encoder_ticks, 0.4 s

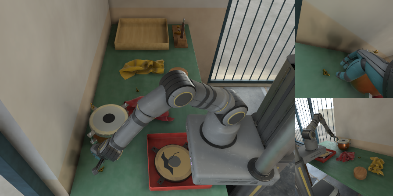R joints -18 47 0 95 -61 38 113, 551 72 91, -2 -1 -100, 71 -70 -1, 21, tips 13 22 104, 18 57 105, 3 56 105. Torso joints 587. Base. Camera 339 523 945, 1 -69 -73, -100 -2 0
1842,2578,2053,3129,1348,2480,3330,21,13,22,104,18,57,105,3,56,105,587,0,0,2048

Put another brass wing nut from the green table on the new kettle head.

1812,2686,2043,3036,1369,2513,3404,21,13,23,104,18,57,105,3,56,105,587,0,0,2048
